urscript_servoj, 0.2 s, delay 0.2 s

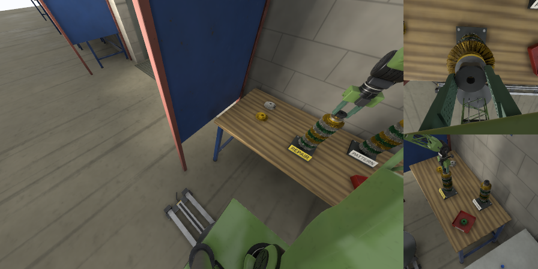R joints -4 30 103 0 47 169, 813 48 317, 0 0 -100, 25 -97 0, 45. Torso joints 629. Base. Camera -5 244 801, 44 40 -81, 67 -74 0
servoj([-0.0634, 0.5301, 1.7990, 0.0032, 0.8139, 2.9474])
rq_move(145)
set_torso([0.629])
set_base([0.000, 0.000, 0.0000])

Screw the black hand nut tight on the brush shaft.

servoj([-0.0624, 0.5296, 1.8000, 0.0013, 0.8144, 2.4069])
rq_move(120)
